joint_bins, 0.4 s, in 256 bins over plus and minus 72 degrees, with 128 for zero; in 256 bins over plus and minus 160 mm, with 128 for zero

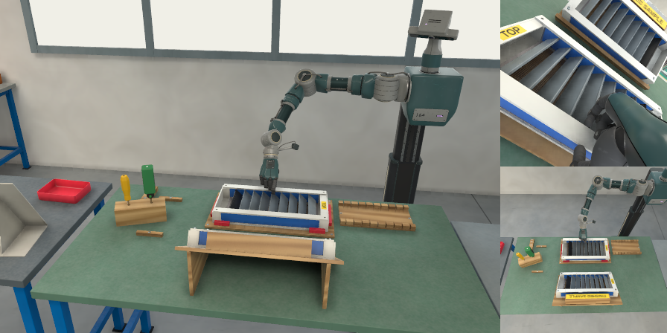R joints 90 106 -126 83 134 -27 -55, 308 -605 53, -2 5 -100, 100 1 -2, 17, tips 17 24 107, 17 68 108, 7 43 66, -10 41 58, -21 38 53. Torso joints 798. Base. Camera 1883 -489 926, -89 -12 -43, -14 99 0

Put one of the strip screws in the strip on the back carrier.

128 128 128 128 128 128 128 57 128 126 128 128 130 128 128 128 133 128 128 131 128 128 131 128 128 128 128
